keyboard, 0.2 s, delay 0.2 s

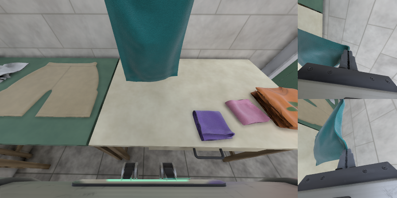R 128 -56 398, -65 47 60, -9 -83 55, 3. L -117 -54 394, 0 37 93, 1 -93 37, 3. Base. Head 0 52. Camera 1238, 0 79 62, 100 0 0

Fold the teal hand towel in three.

R> x1 L> x3
